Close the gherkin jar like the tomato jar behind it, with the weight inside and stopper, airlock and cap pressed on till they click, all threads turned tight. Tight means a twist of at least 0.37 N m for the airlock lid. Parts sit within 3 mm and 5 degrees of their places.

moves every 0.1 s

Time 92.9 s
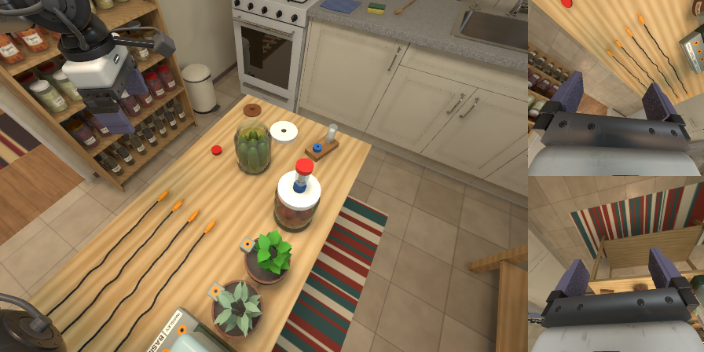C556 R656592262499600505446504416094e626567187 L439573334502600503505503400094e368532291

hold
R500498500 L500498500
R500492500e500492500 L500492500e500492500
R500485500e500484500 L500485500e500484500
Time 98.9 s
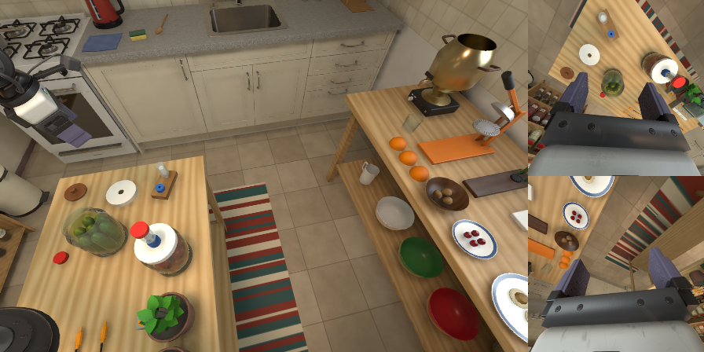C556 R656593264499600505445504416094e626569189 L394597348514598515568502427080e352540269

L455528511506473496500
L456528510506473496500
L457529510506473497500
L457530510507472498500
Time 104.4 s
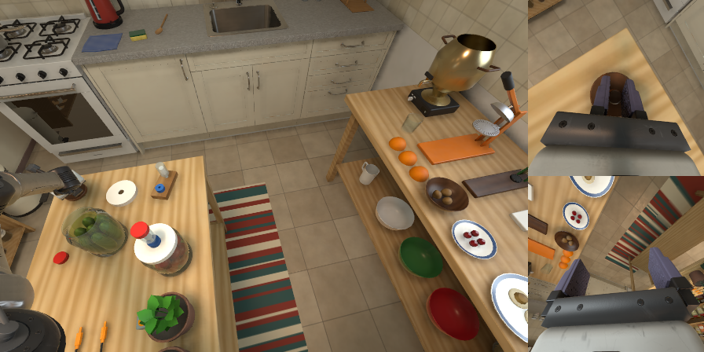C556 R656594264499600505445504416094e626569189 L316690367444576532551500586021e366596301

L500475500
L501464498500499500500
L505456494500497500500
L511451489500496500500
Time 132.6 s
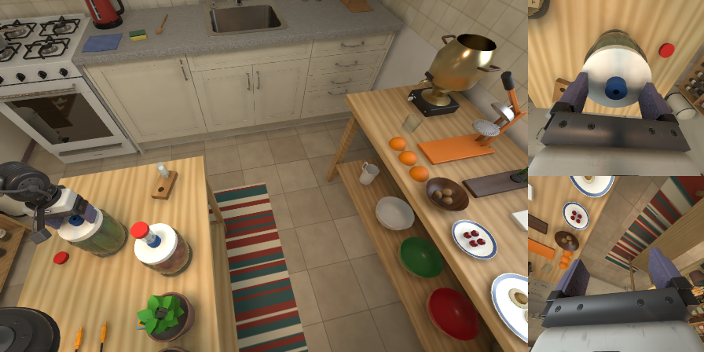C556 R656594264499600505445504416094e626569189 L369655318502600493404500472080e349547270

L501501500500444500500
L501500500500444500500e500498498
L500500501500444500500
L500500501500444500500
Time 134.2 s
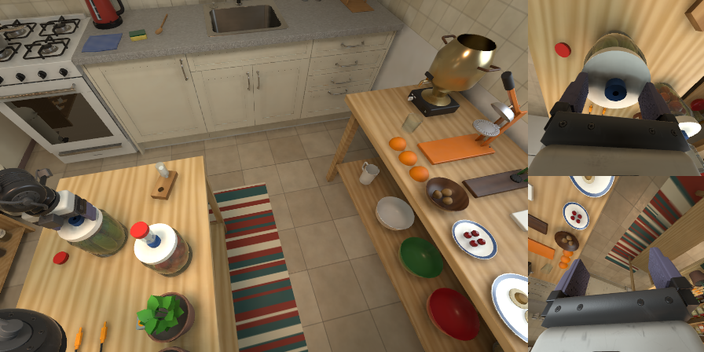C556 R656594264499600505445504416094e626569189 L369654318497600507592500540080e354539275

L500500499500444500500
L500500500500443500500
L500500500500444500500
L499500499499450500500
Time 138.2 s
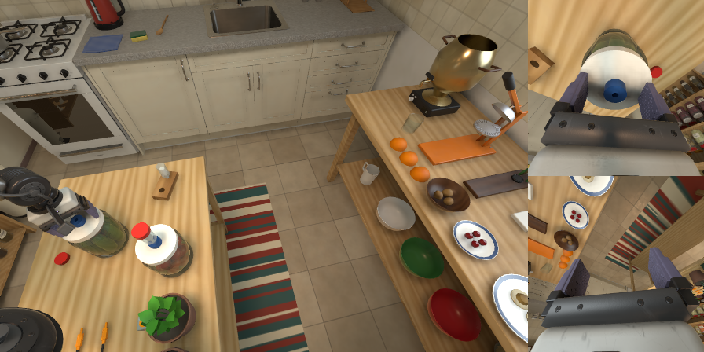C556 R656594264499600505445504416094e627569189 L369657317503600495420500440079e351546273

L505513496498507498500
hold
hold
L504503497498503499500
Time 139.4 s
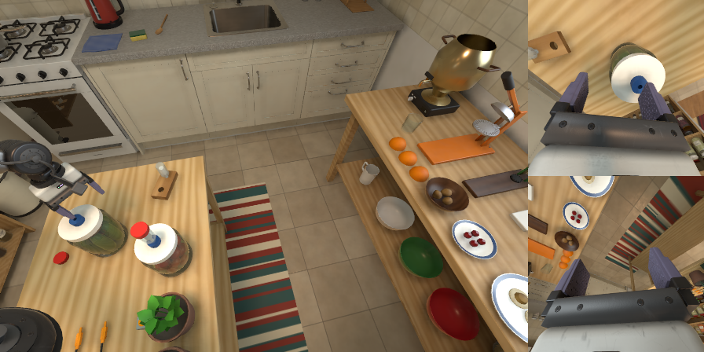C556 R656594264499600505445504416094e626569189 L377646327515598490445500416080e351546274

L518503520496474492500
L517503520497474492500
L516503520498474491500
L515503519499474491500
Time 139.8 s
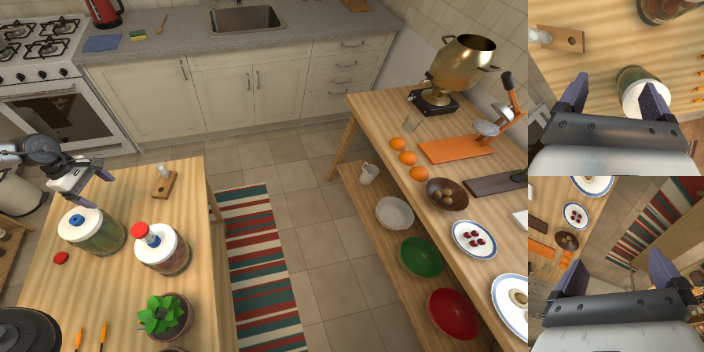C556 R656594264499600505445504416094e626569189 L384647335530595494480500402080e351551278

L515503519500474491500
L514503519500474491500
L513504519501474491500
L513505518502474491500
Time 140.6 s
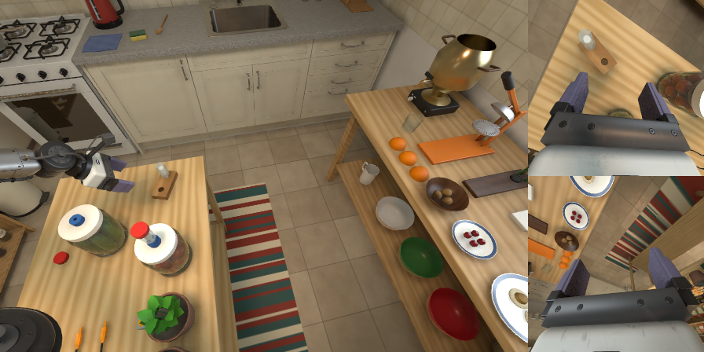C556 R656594264499600505445504416094e626569189 L396650351546584529554500416080e352556282

L510506519506474493500
L508505516505478495500
L507504513505483496500
L506504512504485497500
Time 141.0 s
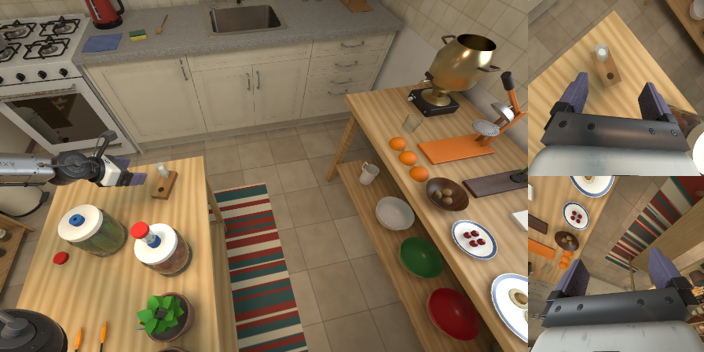C556 R656594264499600505445504416094e626569189 L400652359539576551579500439080e355555288

L506505513505484496500
L507506515506481497500
L508508517507478497500
L507510519508476497500
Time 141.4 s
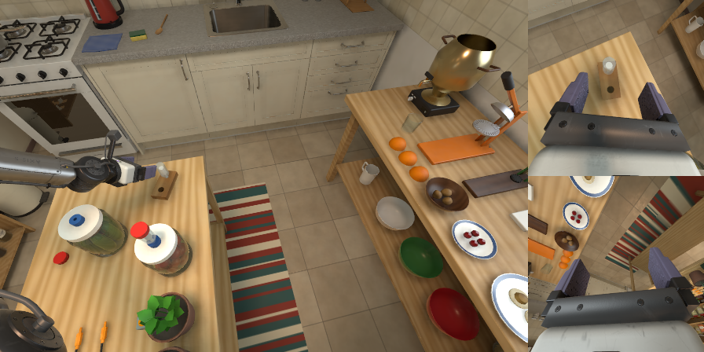C556 R656594264499600505445504416094e626569189 L403655366525569567593500465080e361555297

L507512520509474498500
L506515520509474499500
L505517519508475499500
L503517517508478500500
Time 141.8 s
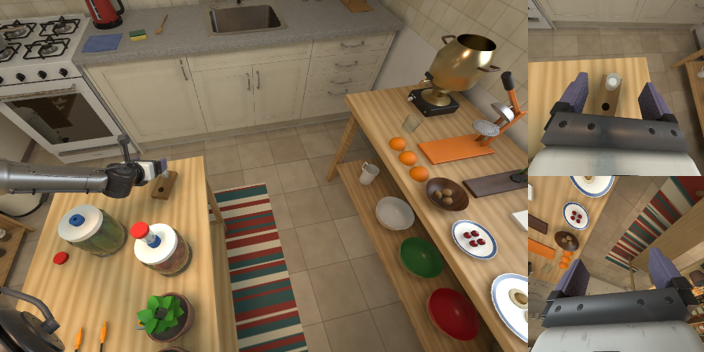C556 R656594264499600505445504416094e626569189 L405661374499560580600500501080e360575298

L502516513506482501500
L501514509504487501500
L501510507503492500500
L500507504503496500500
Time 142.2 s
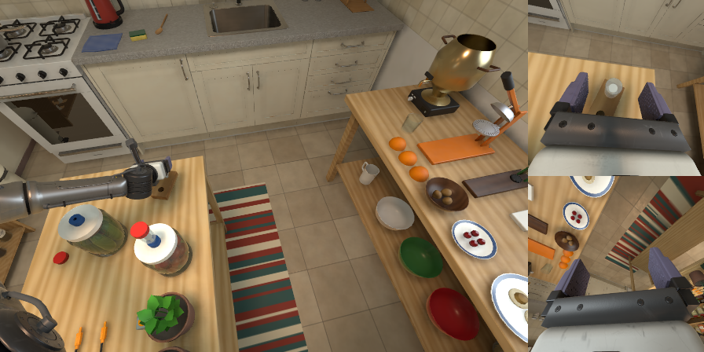C556 R656594264499600505445504416094e626569189 L405666377486556582599501517080e361596294

L499504502502498500500
hold
hold
hold
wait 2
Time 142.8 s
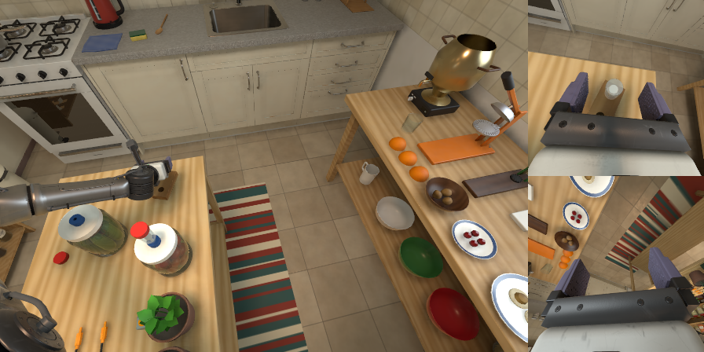C556 R656594264499600505445504416094e626569189 L405667378484554582598500519080e361598294

L500507503500499500490
L499515506
L499520508
L499520509
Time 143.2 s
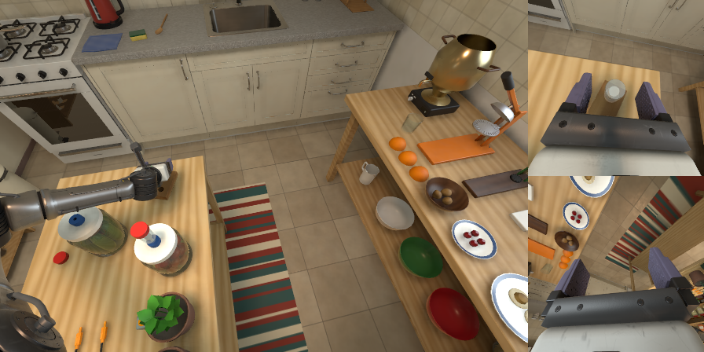C556 R656594264499600505445504416094e626569189 L405672380483554582598500520070e363604293

L499519509
L499517507
L499513506
L499510504
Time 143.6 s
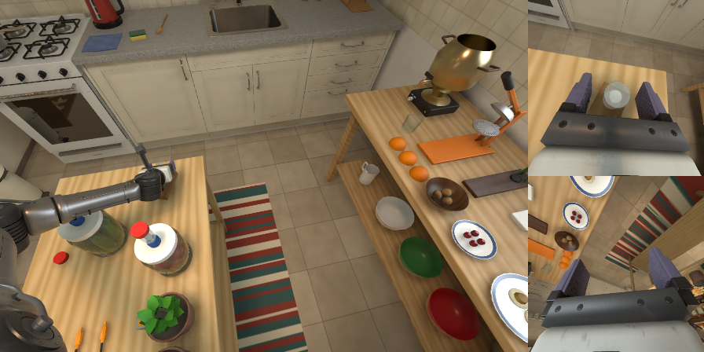C556 R656594264499600505445504416094e626569189 L404680383483554582598500520070e366612293

L499507503
L499504502
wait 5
L500500500500500500460
L500500500500500500460
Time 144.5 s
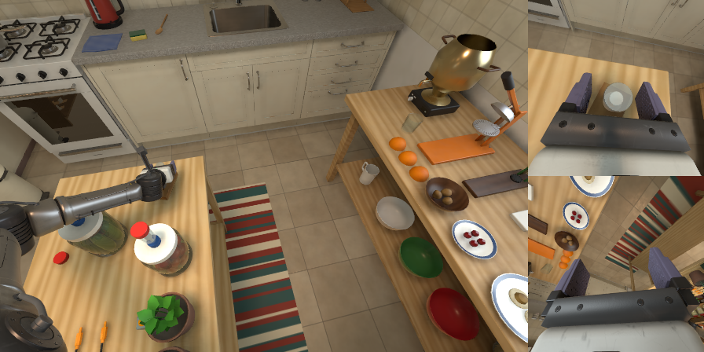C556 R656594264499600505445504416094e626569189 L404682384483554582598500520070e367614293

L500500500500500500460
hold
L500500500500500500460
L500500500500500500460
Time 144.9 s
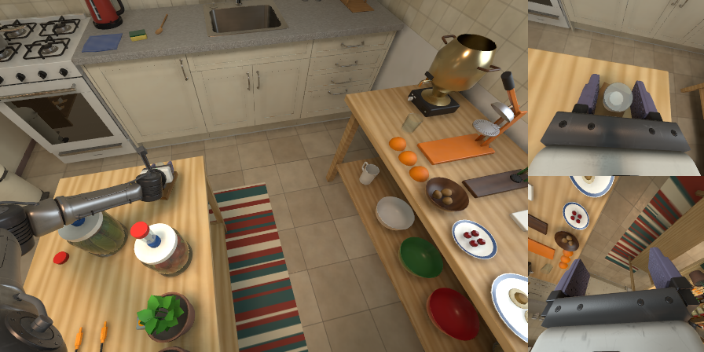C556 R656594264499600505445504416094e626569189 L404682384483554582598500520045e367614293

L500500500500500500460
L500500500500500500464
hold
hold
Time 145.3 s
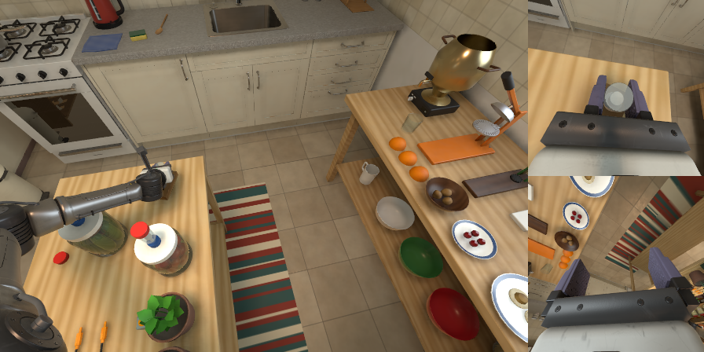C556 R656594264499600505445504416094e626569189 L404682384483554582598500520031e367614293

L500496500
L500489500
L500481501
L500477501
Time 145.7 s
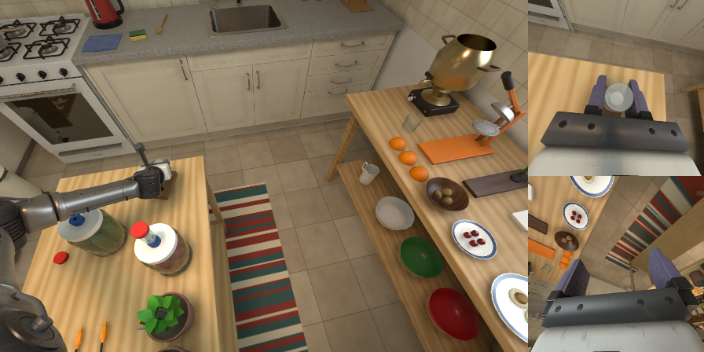C556 R656594264499600505445504416094e626569189 L404676384483554582598500520031e366610293

L498472497500501500500
L495464492500502500500
L490458486500503500500
L487456479500504500500
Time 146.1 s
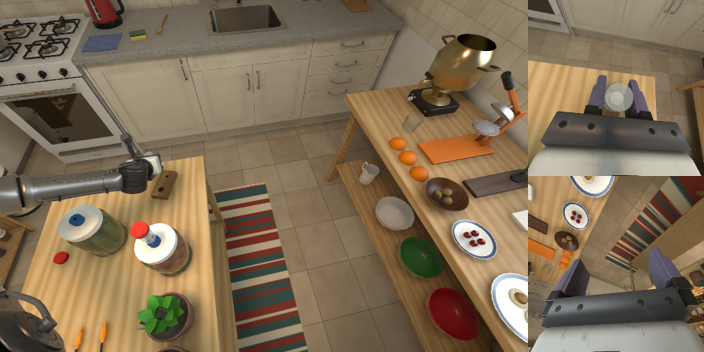C556 R656594264499600505445504416094e626569189 L402661380486554583599500516031e360592295

L484460472499505500500e504401517
L482465466499505500500
L478469462500505500500
L476473459500505500500
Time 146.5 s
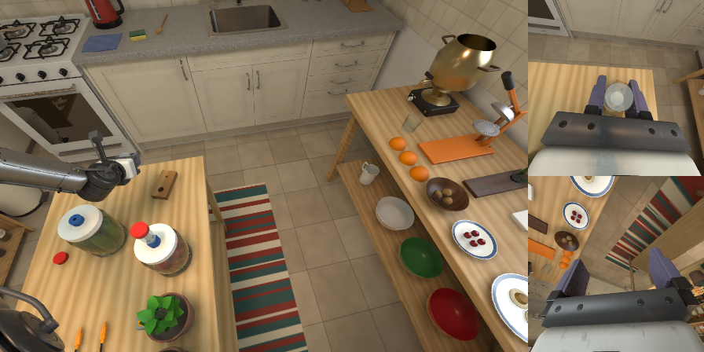C556 R656593264499600505445504416094e626569189 L394646365493554584600500508031e364554300

L475476458499505500500
L475479457499505500500
L474482456500506500500
L474485456500506499500
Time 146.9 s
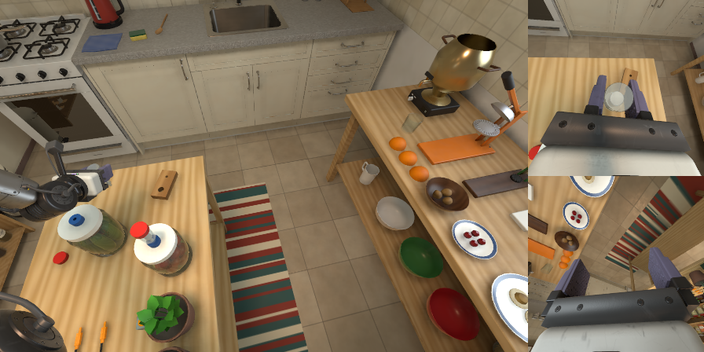C556 R656593264499600505445504416094e626569189 L383637347500555584600500500031e367535294

L474488455500505499500e501477483
L474490455500504500500e502482487
L476494458500504500500
L480498466500503500500
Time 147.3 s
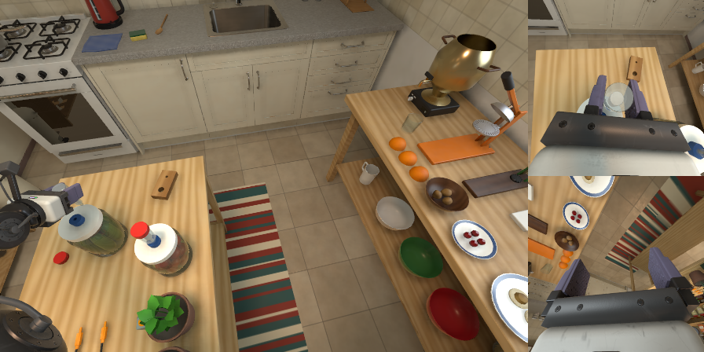C556 R656594264499600505445504416094e626569189 L373634329505555584600500494031e367527288

L486500475500502500500
L491502484
L494503490500501500500
L496504495
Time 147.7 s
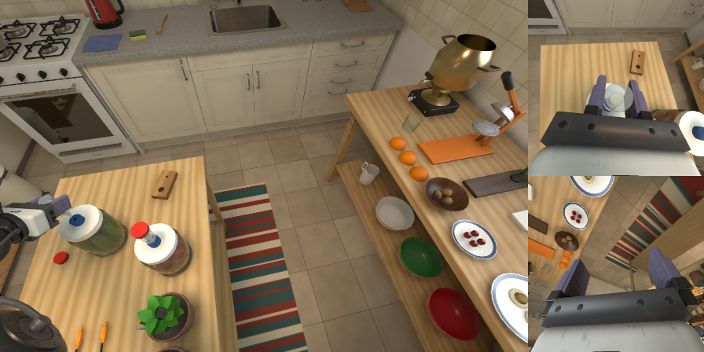C556 R656594264499600505445504416094e626569189 L369635323507555584600500492031e366528286

L498503498
hold
L500501500
hold
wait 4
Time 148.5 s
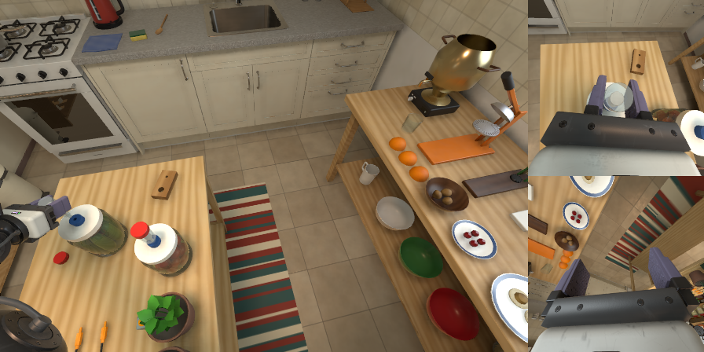C556 R656594264499600505445504416094e626569189 L369636323507555584600500492031e366529286

L501502500
L501505500
L501506500
L500506500
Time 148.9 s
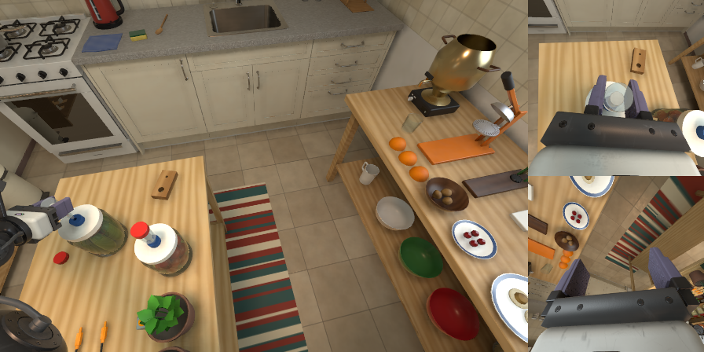C556 R656594264499600505445504416094e626569189 L369637323507555584600500492031e365530287

L500507500
L500507500
L500508500
L500508500
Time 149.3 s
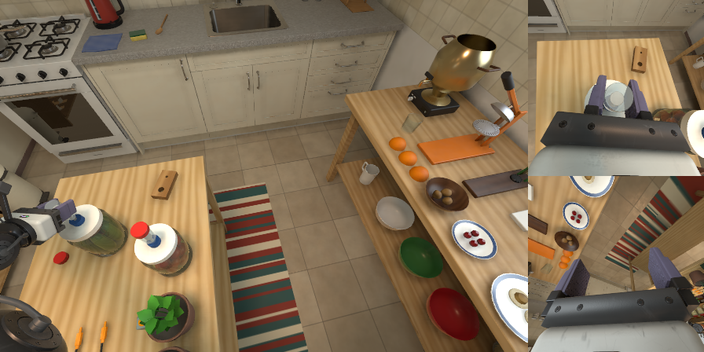C556 R656594264499600505445504416094e626569189 L369641323507555584600500492031e364533288

L500507500
L500506500
L501506499
L501505499
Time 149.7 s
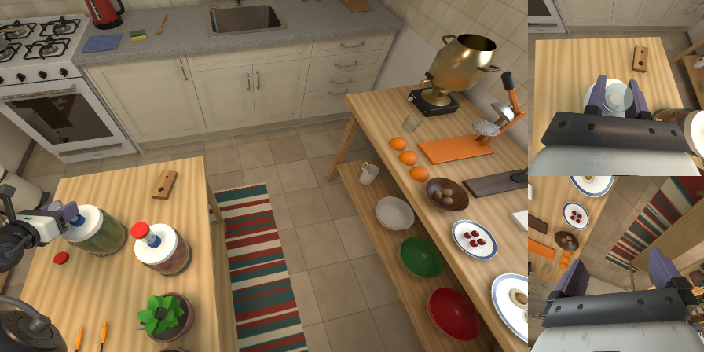C556 R656594264499600505445504416094e627569189 L369643323507554584600500492031e363536288

L501506499499500500500
L502508498
L502510498498500500500
L503511498
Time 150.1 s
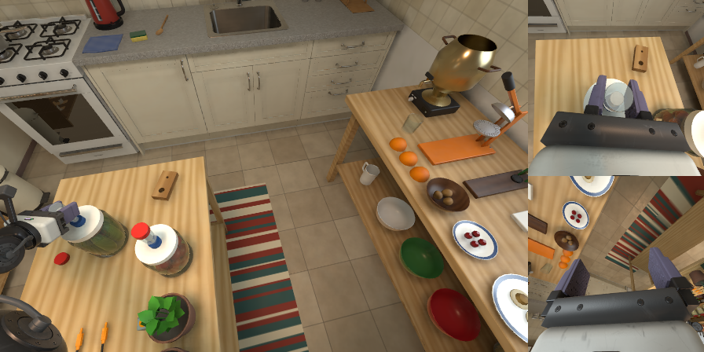C556 R656594264499600505445504416094e627569189 L370643323507555583600500492031e363536288

hold
hold
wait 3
L502507498499500500509
L501503499
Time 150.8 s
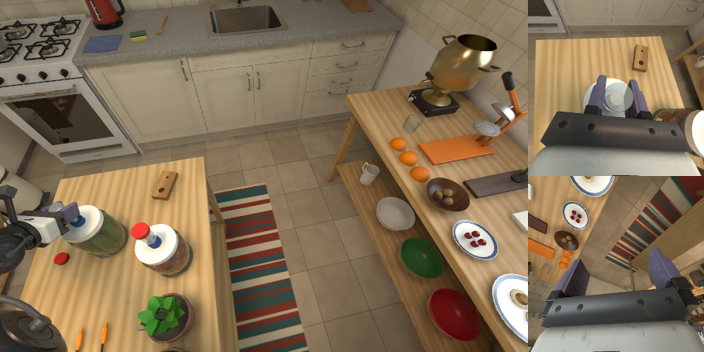C556 R656594264499600505445504416094e627569189 L370643322506554584600500492031e363536288

L500502500500500500500
L500500500
L500500500500500500509
L500499500500500500509
hold
L500498500500500500509
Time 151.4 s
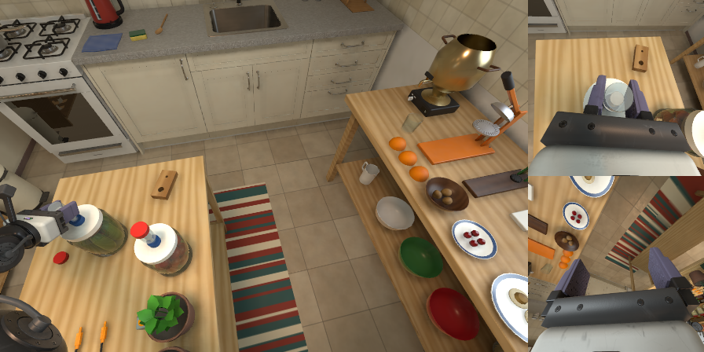C556 R656594264499600505445504416094e626569189 L369643323506554584600500492031e362536288

L500497500
L500496500500500500509
L500497500500500500509
hold
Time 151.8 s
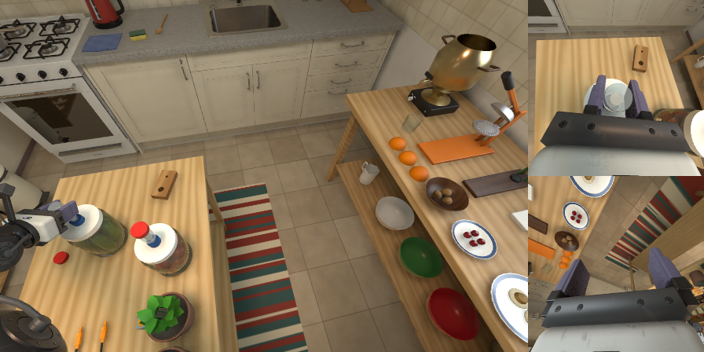C556 R656594264499600505445504416094e626569189 L369642323506555584600500492032e363535288

hold
hold
L500499500
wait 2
L500500500500500500538
hold
L500501500
L500500499
L500494493
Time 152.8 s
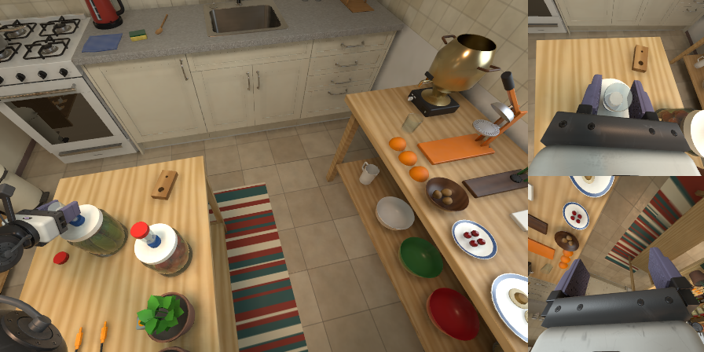C556 R656594264499600505445504416094e626569189 L369642322506554584600500492047e363535288

L499486485
L498480479
L495479476500499500500
L485490472500495500500
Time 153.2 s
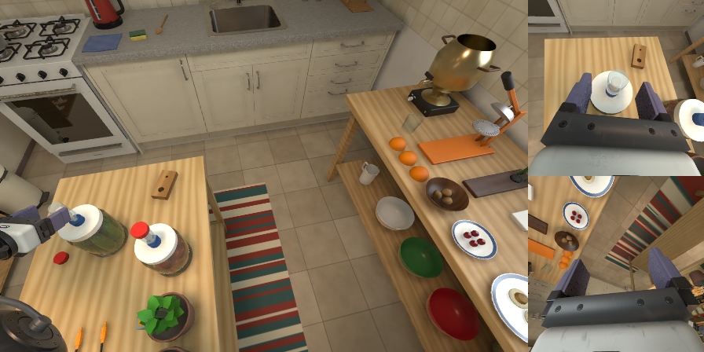C556 R656594264499600505445504416094e626569189 L368634313505555584600500494070e365528286

L474505470499492500500
L467522474499489500500
L466534481499488500500
L467542487499486500500
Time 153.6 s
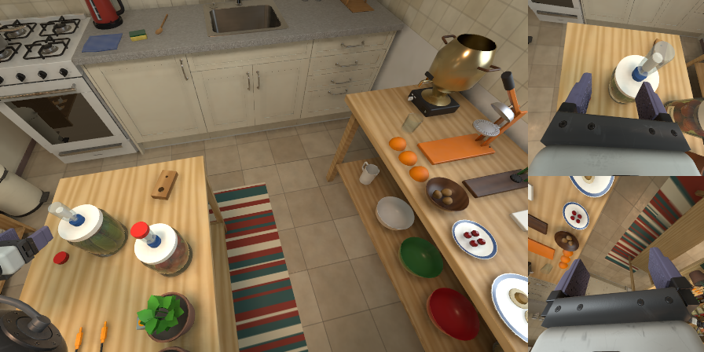C556 R656594264499600505445504416094e626569189 L354644303492556583600500510070e361537286

L468545490499485500500
L471548493498484500500
L473549495498484500500
L477550498498485500500
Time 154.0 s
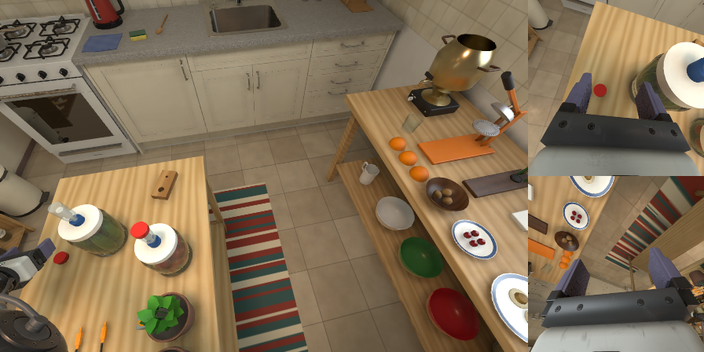C556 R656594264499600505445504416094e626569189 L342664301475557578595500531070e356557289

L480550500499487500500
L485544502499489500500
L490536503499492500500
L494525504499495500500
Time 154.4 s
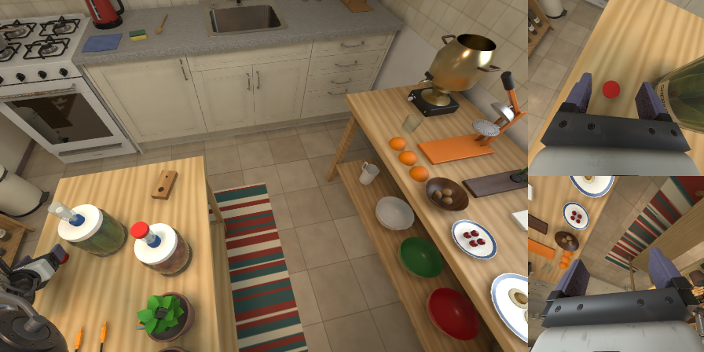C556 R656594264499600505445504416094e626569189 L336681301464558573590500544070e355574291

L497516503500497500500
L498509502500498500500
L499507501
hold
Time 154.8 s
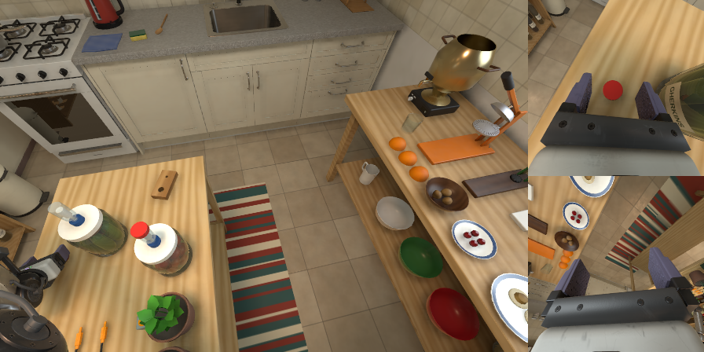C556 R656594264499600505445504416094e626569189 L335685302463559572589500546070e355579291

hold
hold
L500500500
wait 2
L498509504500499500500
L496517507500499499500
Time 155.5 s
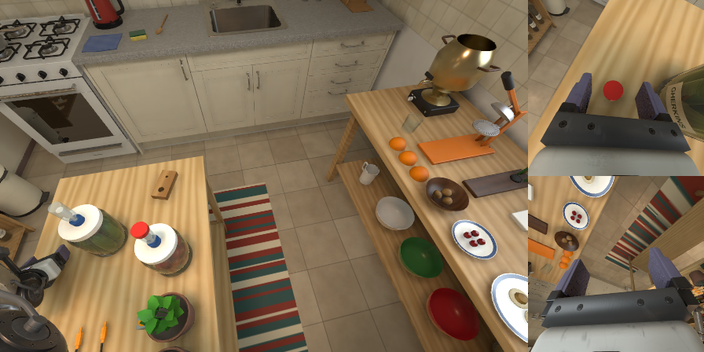C556 R656594264499600505445504416094e626569189 L335686303462559572589500546070e356580291

L497519507
L497514505
L498510503
L499506503
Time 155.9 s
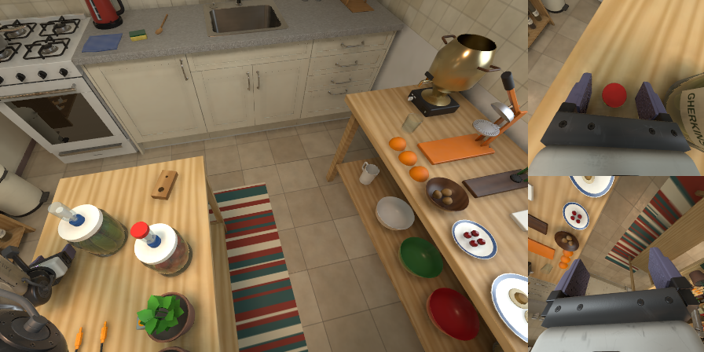C556 R656594264499600505445504416094e626569189 L334692305463559572589500546070e356586291

hold
L500501501
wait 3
L500500499500500500460
L500500499500500500460
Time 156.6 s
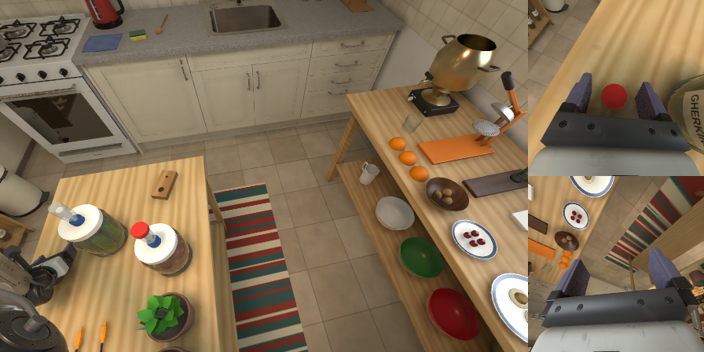C556 R656594264499600505445504416094e626569189 L334693306463559572589500546070e357587291

L500500500500500500460
hold
hold
L500500500500500500460
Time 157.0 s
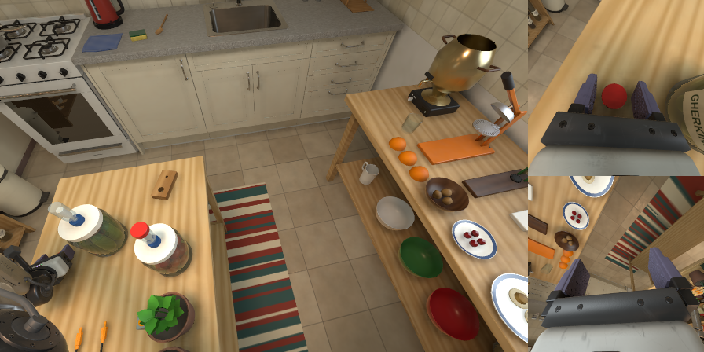C556 R656594264499600505445504416094e626569189 L334693305463559572589500546055e357587291

L500500500500500500460
L500500500500500500460
L500500500500500500490
L500500500500500500490
L500496500500500500490
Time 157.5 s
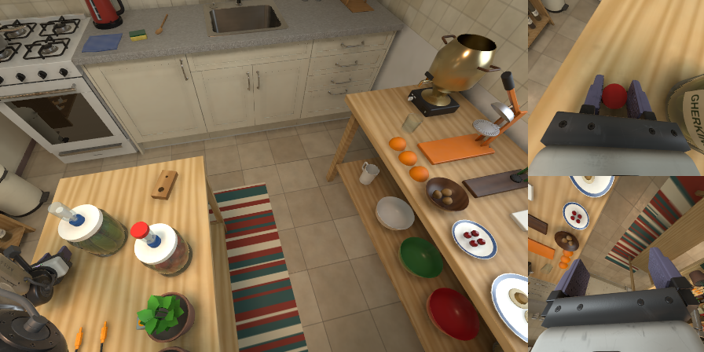C556 R656594264499600505445504416094e626569189 L334693306463559572589500546037e357587291

L500488500
L501476500500502500500
L502465501500504500500
L505456501500507500500
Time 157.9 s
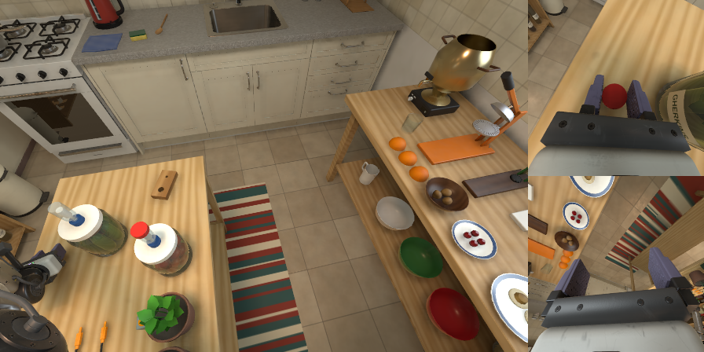C556 R656594264499600505445504416094e626569189 L334684305464559572590500544037e355578291

L510449501500509500500
L514447501500511500500
L518447502500512500500
L521448502500514500500
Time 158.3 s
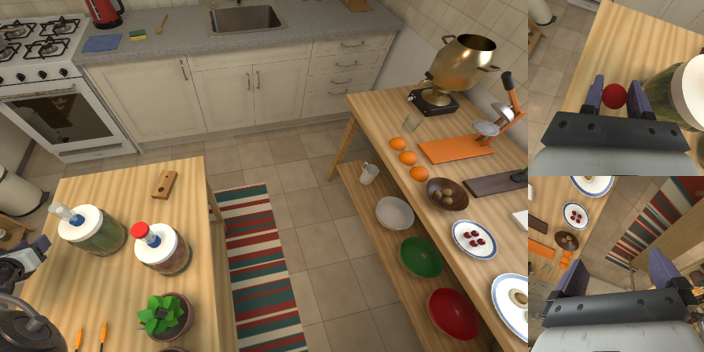C556 R656594264499600505445504416094e626569189 L339666306473559576594500533037e356556289

L524448503501514500500
L527450503501514500500
L529451504500514500500e517450489
L531453505500514500500
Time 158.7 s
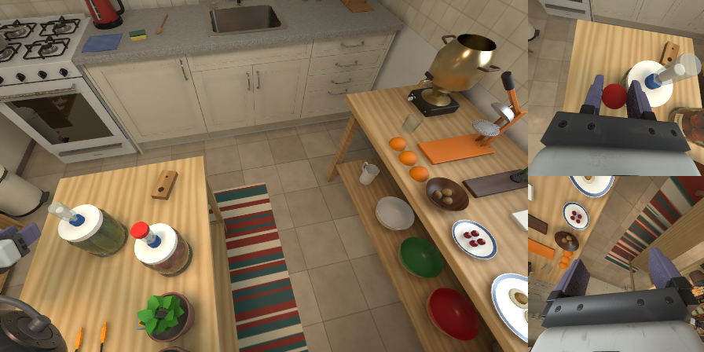C556 R656594264499600505445504416094e626569189 L351641307490559580599501511037e362534286

L533454507500513499500
L533461509500511499500
L531471511500508500500
L524483511500506500500
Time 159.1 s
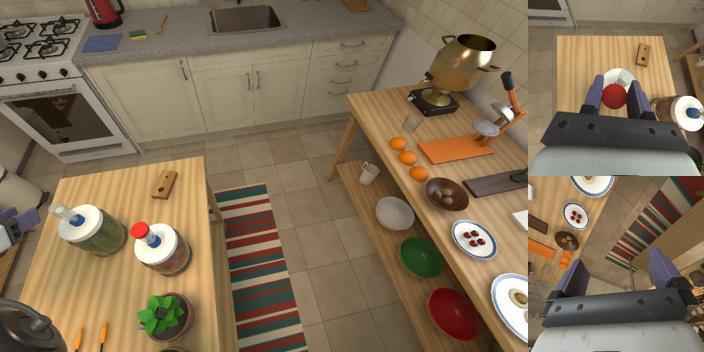C556 R656594264499600505445504416094e626569189 L364625310503559581600500496037e372517282

L515495511
L508502509500502500500
L503504506
L501503504
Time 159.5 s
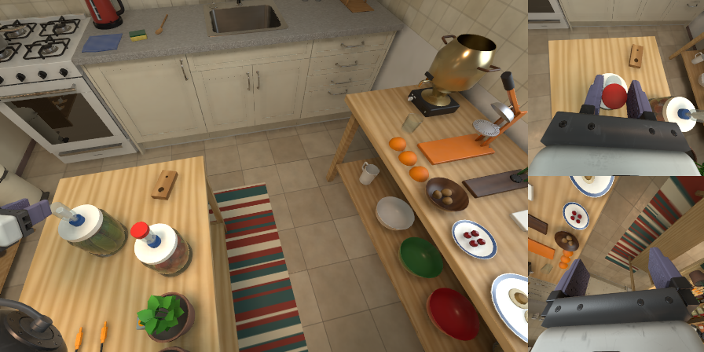C556 R656594264499600505445504416094e626569189 L369624314506559580600500492037e373516282

L500502502
hold
hold
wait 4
L500501505
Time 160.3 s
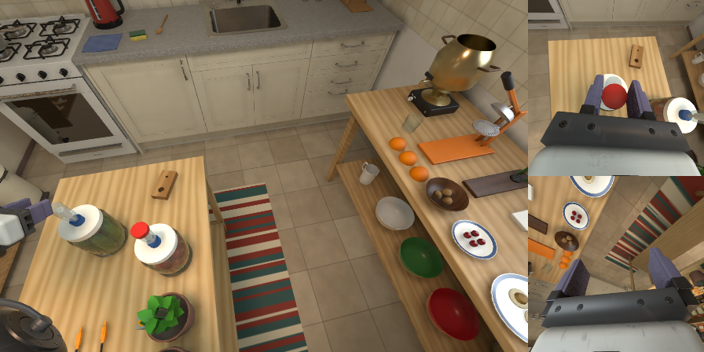C556 R656594264499600505445504416094e626569189 L369625314506559580600500492037e373516283

L501502510
L501504513
L501504512
L500505510
